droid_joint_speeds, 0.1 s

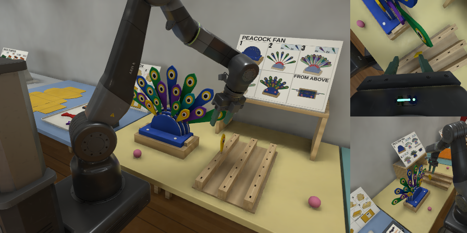R joints 31 32 84 19 69 -98, 458 -236 194, 10 30 -95, 86 -51 -7, 54. Torso joints 418. Base. Camera -319 -504 557, 79 47 -40, 53 -85 3

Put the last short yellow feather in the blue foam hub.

[-0.02, 0.40, -0.33, -0.26, 0.11, -1.12, 0.51, 0.000, 0.000, 0.000, 0.00]
